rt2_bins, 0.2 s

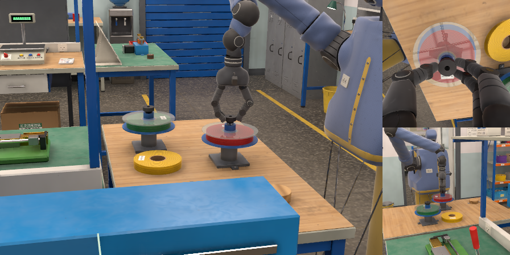R 588 -55 173, 0 0 -100, 96 -29 0, 34, tips 0 -29 176, 15 28 178, -15 28 178. Camera 1161 1611 676, -24 -92 -30, -97 25 1

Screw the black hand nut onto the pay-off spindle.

0 128 128 129 129 129 87 223 128 128 128 128 128 128 128 128 128
